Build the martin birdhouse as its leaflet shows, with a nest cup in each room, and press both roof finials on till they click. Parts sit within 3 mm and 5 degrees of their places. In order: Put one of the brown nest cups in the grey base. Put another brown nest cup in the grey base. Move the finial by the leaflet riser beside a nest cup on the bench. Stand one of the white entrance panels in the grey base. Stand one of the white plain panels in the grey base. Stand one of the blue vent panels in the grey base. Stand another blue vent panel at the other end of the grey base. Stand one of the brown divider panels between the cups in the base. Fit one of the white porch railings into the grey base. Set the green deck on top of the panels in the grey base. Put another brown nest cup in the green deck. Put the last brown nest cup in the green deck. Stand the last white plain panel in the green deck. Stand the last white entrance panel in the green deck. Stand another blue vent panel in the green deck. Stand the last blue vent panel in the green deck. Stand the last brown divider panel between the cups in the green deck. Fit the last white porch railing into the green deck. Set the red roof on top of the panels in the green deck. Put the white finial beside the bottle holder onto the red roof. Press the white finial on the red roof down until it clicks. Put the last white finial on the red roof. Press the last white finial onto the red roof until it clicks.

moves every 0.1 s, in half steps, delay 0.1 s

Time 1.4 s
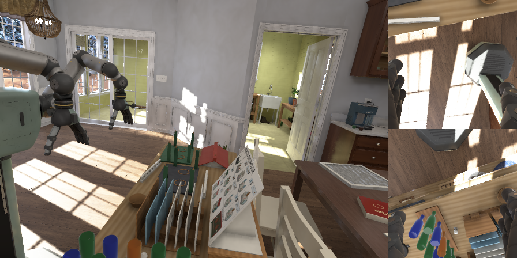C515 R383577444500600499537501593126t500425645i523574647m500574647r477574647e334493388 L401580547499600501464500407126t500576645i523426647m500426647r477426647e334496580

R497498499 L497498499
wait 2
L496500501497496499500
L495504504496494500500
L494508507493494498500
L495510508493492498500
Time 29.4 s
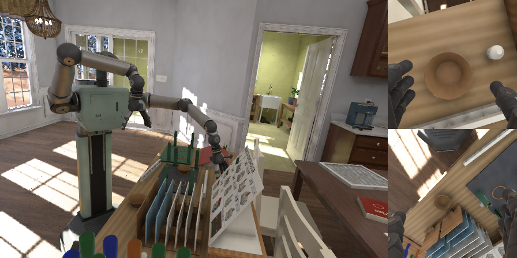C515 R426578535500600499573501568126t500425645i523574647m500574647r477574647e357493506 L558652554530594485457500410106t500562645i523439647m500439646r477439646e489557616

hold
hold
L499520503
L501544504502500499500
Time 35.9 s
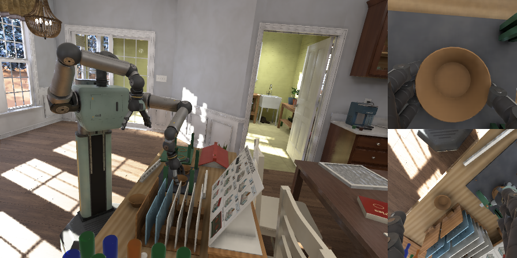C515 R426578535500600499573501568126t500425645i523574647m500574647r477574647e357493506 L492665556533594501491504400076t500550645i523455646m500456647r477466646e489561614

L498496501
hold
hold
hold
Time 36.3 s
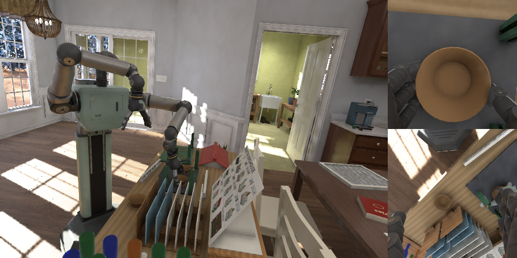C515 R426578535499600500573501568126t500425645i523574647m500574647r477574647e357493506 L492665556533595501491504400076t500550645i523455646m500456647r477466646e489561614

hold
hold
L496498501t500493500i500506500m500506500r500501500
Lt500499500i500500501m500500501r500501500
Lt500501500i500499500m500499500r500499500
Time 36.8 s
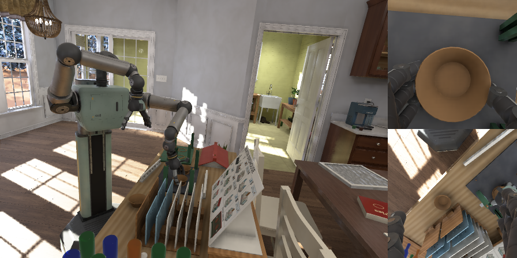C515 R426578535499600499573501568126t500425645i523574647m500574647r477574647e357493506 L492665556533595501491504400078t500551645i523454647m500456647r477466646e489561614

hold
Lt500501500i500500499m500500499r500498500
Lt500501500i500499500m500499500r500498500
Lt500505500i500496500m500495500r500494500
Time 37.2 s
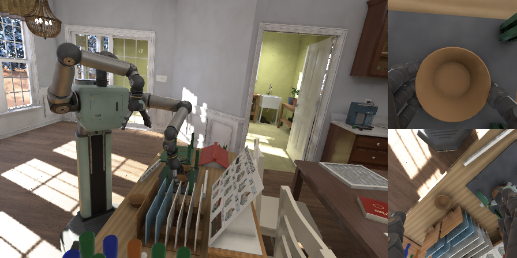C515 R426578535500600499573501568126t500425645i523574647m500574647r477574647e357493506 L492665556533595501491504400081t500553645i523452646m500454646r477465646e489561614

Lt500508500i500491500m500490500r500488500
Lt500511500i500489500m500489500r500482500
Lt500511500i500489500m500489500r500479500
Lt500506500i500494500
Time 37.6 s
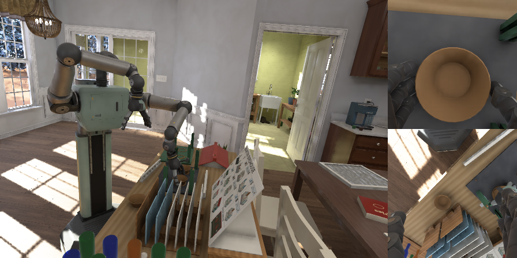C515 R426578535499600499573501568126t500425645i523574647m500574647r477574647e357493506 L492665556533595501491504400102t500562645i523441647m500443647r477447647e489561614

Lt500502500
Lt500499500
Lt500498500
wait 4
L498470501t500497500i500504500m500503500r500503500
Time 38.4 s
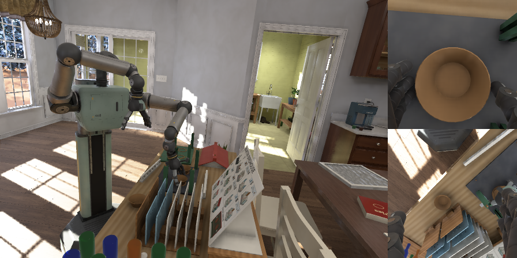C515 R426578535499600499573501568126t500425645i523574647m500574647r477574647e357493506 L492665556533595501491504400105t500562645i523439647m500440647r477439647e489561614

Re502502499 L502442506500502500500t500493500i500507500m500506500r500507500e502452510
L514424531500506504500t500490500i500510500m500510500r500510500e505436547
L526422559499510509500t500490500i500511500m500511500r500511500
L536434581500512511500t500492500i500511500m500512500r500511500
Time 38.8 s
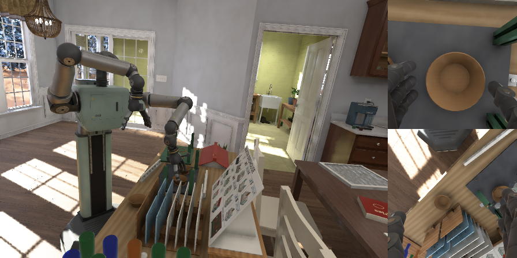C515 R426578535500600500573501568126t500425645i523574647m500574647r477574647e357493506 L494653560531595499488503401091t500556645i523447647m500447647r477447647e490550625

L541448587500512511500t500494500i500512500m500511500r500511500
L532466571501508508500t500494500i500512500m500512500r500512500
L520478548500506506500t500493500i500512500m500512500r500512500
L508488523t500492500i500510500m500510500r500511500
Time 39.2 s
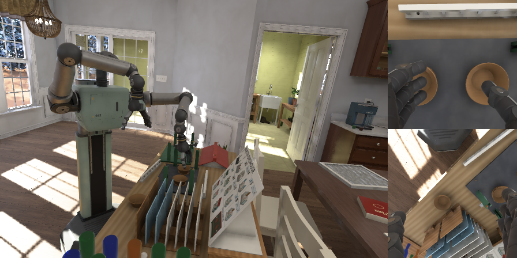C515 R426578536499600499573501568126t500425645i523574647m500574647r477574647e357493506 L502644576523597496480501402071t500549645i523461647m500460647r477460647e488549647

Lt500491500i500505500m500505500r500505500
Lt500491500i500504500m500504500r500504500
Lt500490500i500502500
Lt500498500i500502500m500503500r500503500
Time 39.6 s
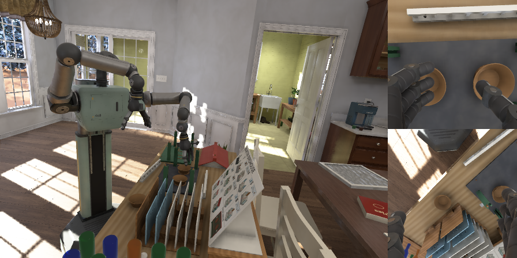C515 R426578535499600500573501568126t500425645i523574647m500574647r477574647e357493506 L502643578522597496479501402054t500540645i523468647m500468647r477468647e487549648

Lt500495499i500504499m500504499r500504499
R496494500 L496494501t500498500i500501500m500500499r500501500
R496486500e503488501 L496484500m500500499e500484496
R498472501e504472500 L497470499t500494499i500502500m500501500r500502500e502468493
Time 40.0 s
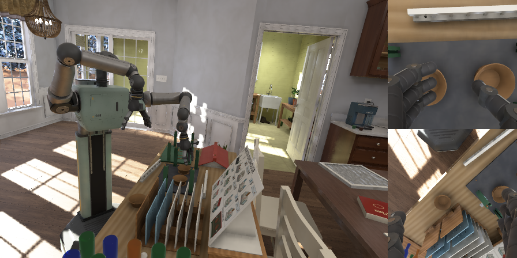C515 R426577535499600500573501568126t500425645i523574647m500574647r477574647e357492506 L502642578522597496479501402047t500535645i523470646m500470646r477470646e487548648

R496458501e504460500 L497456499t500498500i500499500m500499501r500499500e500458496
R496448500e501456504 L496448501e501456497
R496446500e500456504 L496446501e499456498
R498452501e503458503 L498452501e501458497
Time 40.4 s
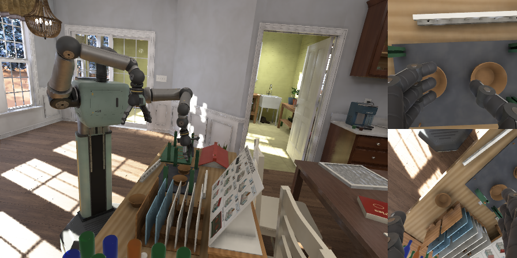C515 R426567535499600500573501568126t500425645i523574647m500574647r477574647e356482506 L502632578522597496479501402046t500533645i523470646m500469647r477470647e487538648

R498456501e505460502 L498456501e500460496
R497458499e503460501 L498456501e500458496
R496460500e503462501 L496458500e500462496
R496462500e504462500 L496460500e500462496
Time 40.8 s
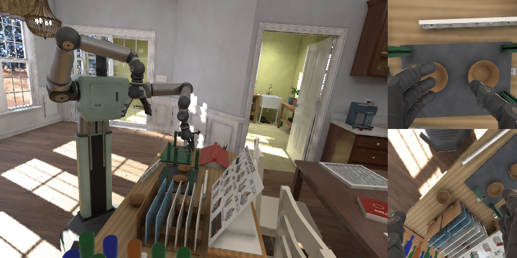C515 R426558535499600500573501568126t500425645i523574647m500574647r477574647e356473506 L502623578522597496479501402046t500533645i523469646m500469647r477470647e487529648

R496460501e504462500 L498460501e500462496
R496460501e504462500 L498458501e500460496
R496462501e504462500 L498462501e500462496
R496474500e508468497 L496474501e502466493
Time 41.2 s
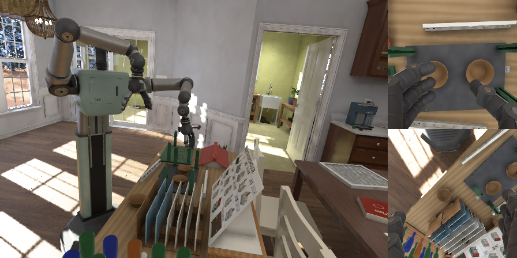C515 R426549535500600500573501568126t500425645i523574647m500574647r477574647e357465506 L502614578522597496479501402046t500533645i523469646m500469647r477470647e487520648

R497488499 L496486500
hold
L498498501
hold
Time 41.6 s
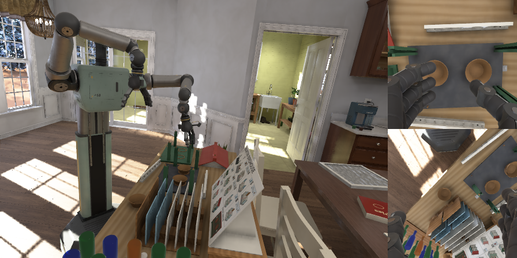C515 R426547535499600500573501568126t500425645i523574647m500574647r477574647e357463506 L502612578522597496479501402046t500533645i523469646m500469647r477469647e487518648

R494496502
hold
B500500493
B500500480
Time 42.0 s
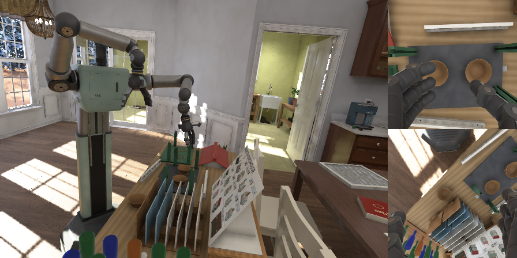C515 R426547535500600499573501568126t500425645i523574647m500574647r477574647e356463506 L502612578522597496479501402046t500533645i523469646m500469647r477469647e488518647

B500500466
B501500452
B501500441
B501500433
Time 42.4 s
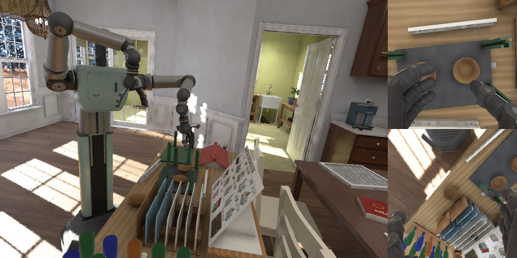C515 R418547527499600499581501559126t500425645i523574647m500574647r477574647e343463505 L499612560522597493468501405046t500533645i523469646m500469647r477469647e493518627

B500501430
B500501428
B501500430
B501500436
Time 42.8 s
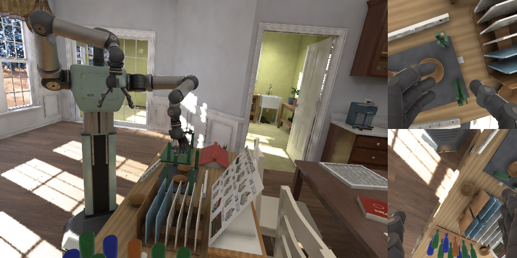C515 R401547513499600500591501541126t500425645i523574647m500574647r477574647e323463508 L487612529520597489449501414046t500533645i523469646m500469647r477469647e495518596

B501500446
B500500457
B500500472
B500500487
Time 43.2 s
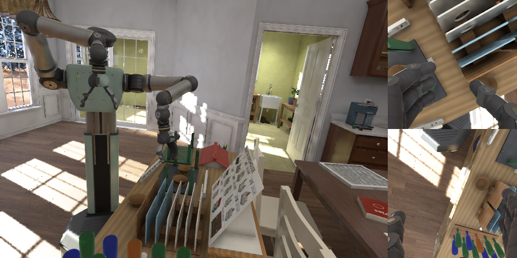C515 R387547506499600500596501526126t500425645i523574647m500574647r477574647e311463512 L474612508518597486436501423046t500533645i523469646m500469647r477469647e494518577

hold
hold
hold
hold
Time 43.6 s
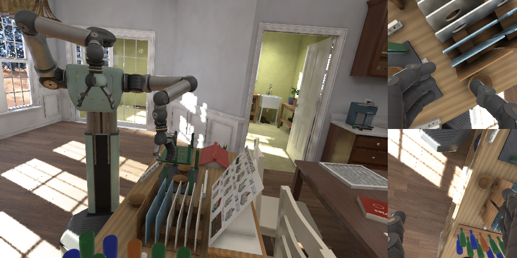C515 R386547506499600500597501525126t500425645i523574647m500574647r477574647e311463513 L473612507518597486435501424046t500533645i523469646m500469647r477469647e493518576

hold
hold
hold
hold
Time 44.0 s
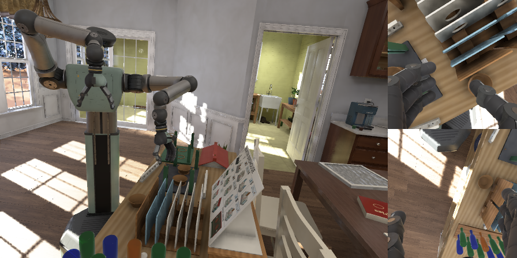C515 R385547506499600500597501525126t500425645i523574647m500574647r477574647e311463512 L473612507518597486435501424046t500533645i523469646m500469647r477469647e493518576

L529504509501498502500
L561512516501496502500
L589522523501492504500
L607526525501490504500
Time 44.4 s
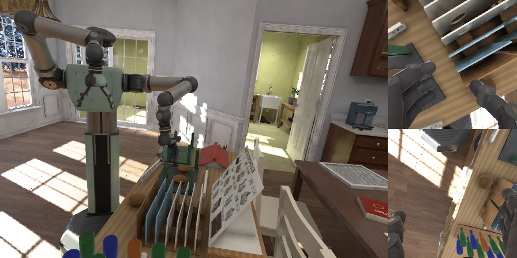C515 R386547506499600500597501525126t500425645i523574647m500574647r477574647e311463512 L482614509517598487437500422046t500533645i523469646m500469647r477469647e495521583

L617530528501488504500
L615534528501486504500
L612536533499486503500e502512523
L608536539496490501500e503512526
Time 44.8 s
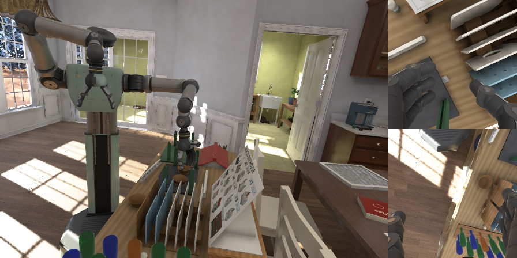C515 R386547506499600500597501525126t500425645i523574647m500574647r477574647e311463512 L507622515514599490445499417046t500533645i523469646m500469647r477469647e497524591

L607540548492494501500e502518535
L603546554490498502500e502518533
L600550553489506498500e498522529
L598550547486514492500
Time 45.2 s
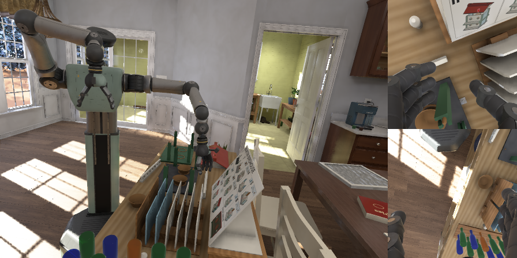C515 R386547506499600500597501525126t500425645i523574647m500574647r477574647e311462512 L531632525513598484447493415046t500533645i523469646m500469647r477469647e497528598

L600558540486524486500
L594558525487532481500
L583560506491536476500
L567556490495536474500
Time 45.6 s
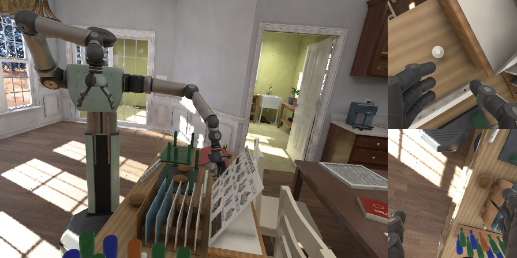C515 R386547506499600500597501525126t500425645i523574647m500574647r477574647e311463512 L553645532519594473431493428046t500533645i523469646m500469647r477469647e497534596

L538548486498524482500
L510536492499510492500
L497520497
hold
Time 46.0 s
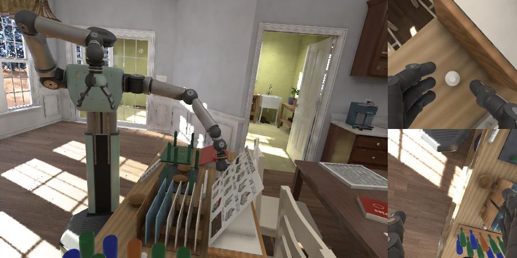C515 R386547506499600500597501525126t500425645i523574647m500574647r477574647e311463512 L561654530524592469421500439046t500533645i523469646m500469647r477469647e495539589

hold
hold
hold
hold
L497498499
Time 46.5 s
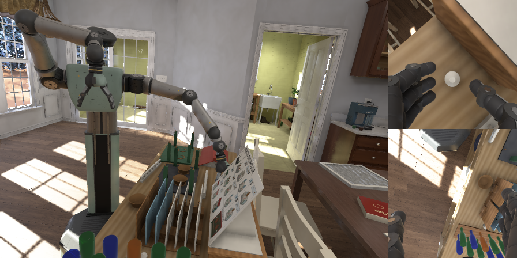C515 R386547506499600500597501525126t500425645i523574647m500574647r477574647e311463512 L561654530525592469421500439046t500533645i523469646m500469647r477469647e495540589

hold
hold
hold
L496516501499500498500
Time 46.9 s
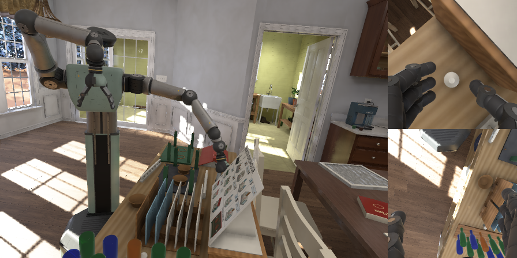C515 R386547506499600500597501525126t500425645i523574647m500574647r477574647e311463512 L561655530525592469421500439046t500533645i523469646m500469647r477469647e495540588

L494538502
L494548500
L496546501
L496540501
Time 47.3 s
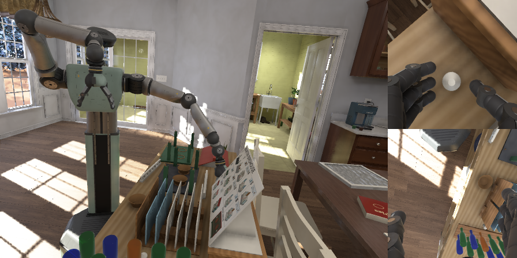C515 R386547506499600500597501525126t500425645i523574647m500574647r477574647e311463512 L561664530525592469421501439046t500533645i523469646m500469647r477469647e493547583

L494530502498500501500
L496514501
hold
L494506502r500499501
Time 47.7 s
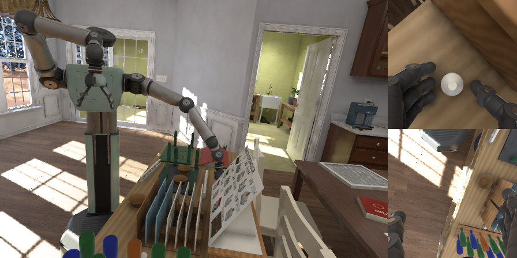C515 R385547506499600500597501525126t500425645i523574647m500574647r477574647e311463512 L561667530525591468421501439046t500533645i523469646m500469647r477470646e492551581

R500500500
Lt500498500i500501500m500502500r500500501
Lt500495500i500505500m500506500r500503501
L494506502498500501500t500491500i500508500m500509500r500507501
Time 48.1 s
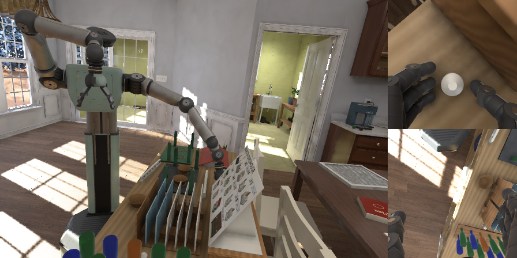C515 R385547506499600500597501525126t500425645i523574647m500574647r477574647e311463512 L562667530526591469421501439043t500532645i523470646m500471647r477470645e492551581

Lt500489500i500511500m500511500r500510501
Lt500488500i500512500m500512500r500510501
Lt500488500i500512500m500512500r500511501
Lt500490500i500505500m500506499r500512500
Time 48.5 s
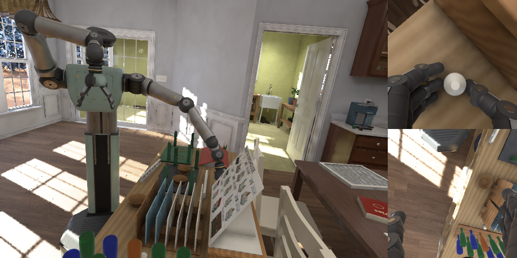C515 R385547506499600500597501525126t500425645i523574647m500574647r477574647e311463512 L562667531527591469421502439019t500520645i523483647m500484647r477474647e492551582

Lt500500499i500505500m500501499r500512500
L488508496t500501499i500504500r500514499
Lt500495498i500502499m500506498r500500499
Lt500488496i500503498m500509498r500500499
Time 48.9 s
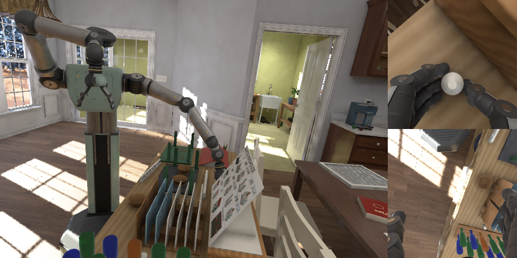C515 R385547506499600500597501525126t500425645i523574647m500574647r477574647e311463512 L562667530526591469421502439018t500519645i523488646m500483647r477480647e492551582

Lt500482494i500505498m500511497r500502499
Li500505498r500505499
Lt500489496i500503499r500504500
Li500503499
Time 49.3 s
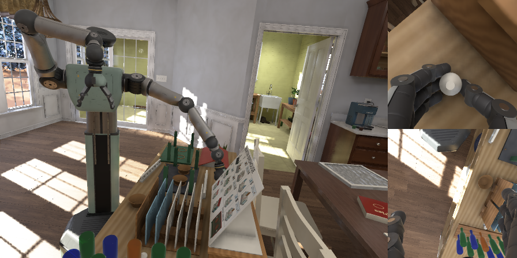C515 R385547506499600500597501525126t500425645i523574647m500574647r477574647e311463512 L561667530526591468421501439015t500515644i523489646m500482647r477481645e492551582

Lt500495498i500502499m500511497r500497501
Lt500497499i500501500m500510497r500496501
L494502500
L496482501
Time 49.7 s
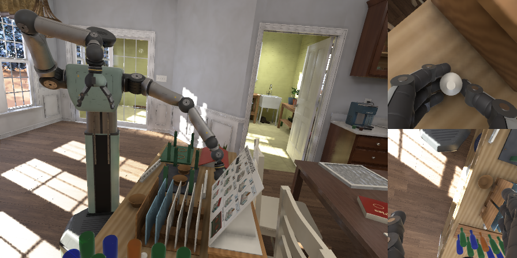C515 R385547506499600500597501525126t500425645i523574647m500574647r477574647e311463512 L561667530526591468421501439016t500516645i523488646m500482647r477481645e492551582

L497458503501498502500
L490438512501484508500t500494498m500508498r500502500
L475430520502470516500i500501499
L460420523505454524500t500493497m500509497r500503499
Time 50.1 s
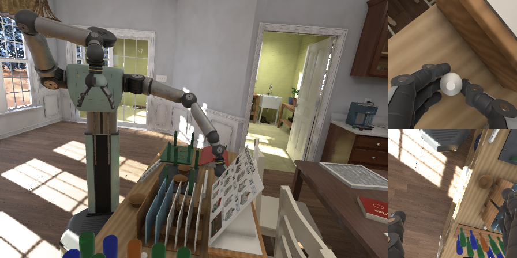C515 R386547506499600500597501525126t500425645i523574647m500574647r477574647e310463512 L559657532523593472429497430016t500516645i523488646m500483647r477480646e495540589

L446410520507440530500t500492497i500502499m500510497r500502499
L433410510509432531500t500491497i500503499r500502499
L425416498511430530500t500490497m500511497
L417426483512432526500t500490496m500512496r500502499
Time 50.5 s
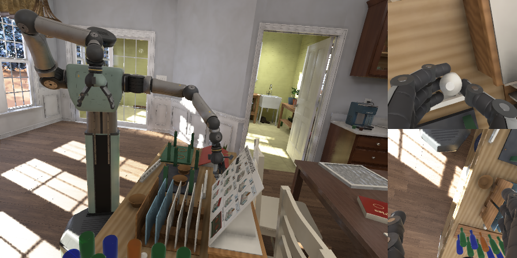C515 R386547506499600500597501525126t500425645i523574647m500574647r477574647e311463512 L545640534513598485470490405015t500515645i523489646m500483648r477482645e497532596

L409434474513428523500t500489496i500504499
L401446468516428520500i500505498m500513495e497482452
L393458463517428517500t500488495m500514495r500502500e495486440
L387474460519430512500e492494431
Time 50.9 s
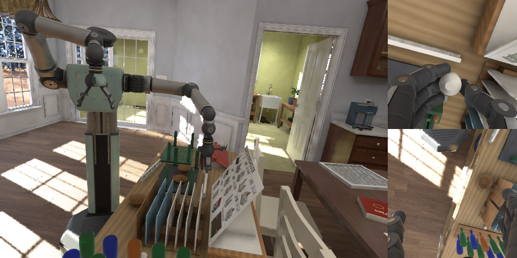C515 R386547506499600500597501525126t500425645i523574647m500574647r477574647e311463512 L524628527502600499524499403015t500515645i523489646m500483648r477483645e497528590

L380488463520430508500e490498427
L375500467520434503500e485492425
Re506500500 L373510474519440499500e482486421
L375518484519446495500e478490423
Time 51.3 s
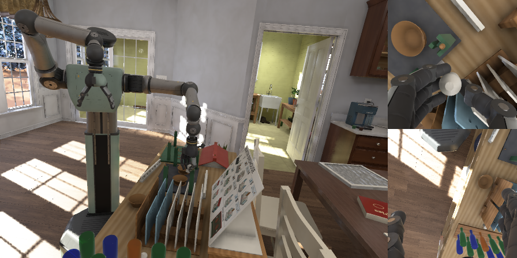C515 R386547506499600500597501525126t500425645i523574647m500574647r477574647e311463513 L498628520496599514567513426015t500515644i523489646m500483648r477485645e494526576

Re504498499 L373524491519450493500e473496420
L376532499518456491500e471512426
L375538503517462489500e465516421
L379542508517466489500e459518417
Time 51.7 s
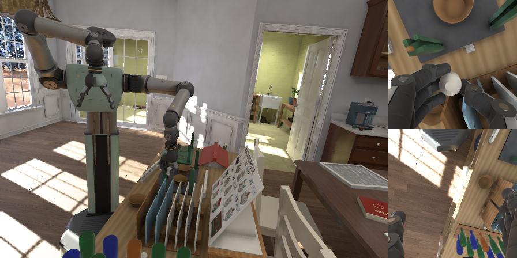C515 R386547506499600500597501525126t500425645i523574647m500574647r477574647e311463513 L471635519497596527588515455015t500515644i523489646m500483648r477485645e487527559

L383544513515470488500e455526425
L385552517515476488500e449544425
L392562518513482489500e445556431
L408578517510486492500t500488495i500505498m500515494r500501500e441562438
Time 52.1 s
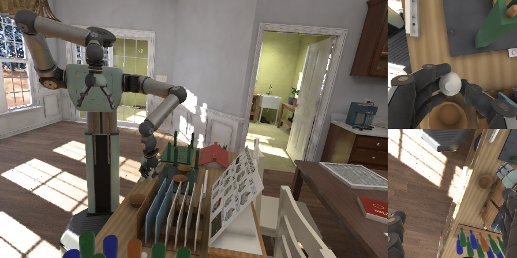C515 R385547506499600500597501525126t500425645i523574647m500574647r477574647e311463513 L447647522500593538596511473015t500515644i523489646m500483648r477485645e477535544

L433584514507490495500
L463574509503496497500
L487554505
L498526501
